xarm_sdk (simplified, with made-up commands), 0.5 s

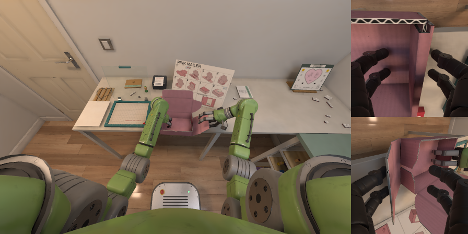R 496 -179 110, 10 69 -72, -2 73 69, 61, tips 19 -39 147, 18 38 147, -18 38 146, -18 -40 146. L 534 91 23, 16 4 -99, 6 100 5, 65, tips 18 41 147, 18 -40 146, -18 -41 147, -18 40 147. Base. Head 0 56. Camera 102 -1 739, 57 0 -82, 0 -100 0
right.set_servo_cartesian([496.3, -178.5, 109.7, 136.3, 5.2, 176.9])
right.set_gripper_position(408)
right.move_thumb(18.6, -38.6, 147.0)
right.move_index(18.4, 38.0, 147.0)
right.move_middle(-18.4, 37.9, 146.4)
right.move_ring(-18.4, -39.7, 146.3)
left.set_servo_cartesian([534.4, 91.1, 22.6, 177.3, 9.0, 175.9])
left.set_gripper_position(437)
left.move_thumb(18.2, 40.6, 146.6)
left.move_index(18.4, -40.1, 146.3)
left.move_middle(-18.4, -40.6, 146.8)
left.move_ring(-18.4, 40.4, 146.6)
base.move(0.0, 0.0, 0.0)
head.move(0.1, 55.5)

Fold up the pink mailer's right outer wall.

right.set_servo_cartesian([508.4, -106.9, 145.8, 140.8, 4.9, 176.7])
right.set_gripper_position(409)
right.move_thumb(18.1, -39.2, 147.1)
right.move_index(18.4, 38.3, 147.0)
right.move_middle(-18.4, 37.7, 146.4)
right.move_ring(-18.4, -36.2, 146.1)
left.set_servo_cartesian([532.5, 91.5, 12.9, 176.0, 9.3, 176.0])
left.set_gripper_position(514)
left.move_thumb(18.2, 40.8, 146.8)
left.move_index(18.4, -50.9, 147.7)
left.move_middle(-18.4, -40.5, 146.9)
left.move_ring(-18.4, 40.8, 146.8)
base.move(0.0, 0.1, 0.0)
